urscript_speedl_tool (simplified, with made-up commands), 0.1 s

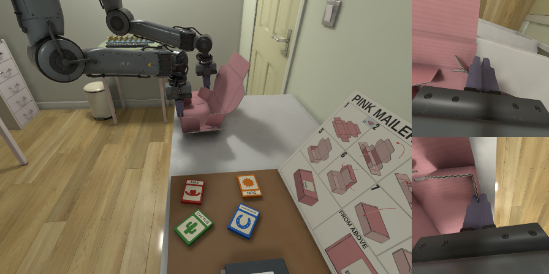R -103 436 774, 0 100 0, -98 0 -19, 2. L 6 434 1026, 5 100 1, 98 -5 19, 4. Base. Camera 495, 0 58 81, 100 0 0

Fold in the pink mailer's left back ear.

right: speedl(in_tool([0.000, 0.000, 0.000, 0.00, 0.00, 0.00]), a=5)
right: rq_move(255)
left: speedl(in_tool([-0.139, -0.013, -0.029, 0.00, 0.00, 0.00]), a=5)
left: rq_move(235)
set_base([0.000, 0.000, 0.00])
